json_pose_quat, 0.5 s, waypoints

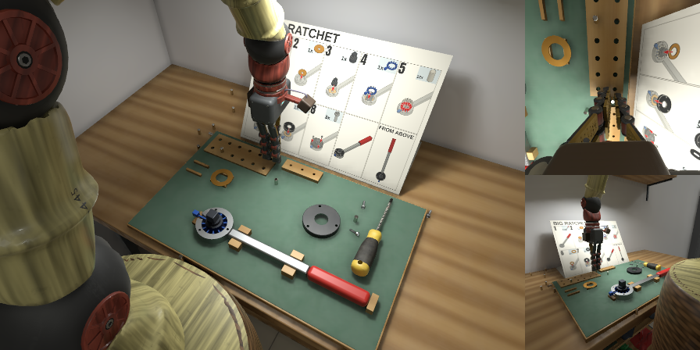R 542 49 52, -1 0 -100, 100 2 -1, 6. Camera 18 -244 654, 56 35 -75, 47 -88 -6
{"arm": {"position": [0.542, 0.049, 0.052], "rotation": [0.001, -0.699, -0.715, 0.004], "gripper": 0.006}}

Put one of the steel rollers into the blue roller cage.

{"arm": {"position": [0.422, 0.061, 0.094], "rotation": [0.001, -0.473, -0.881, 0.003], "gripper": 0.000}}
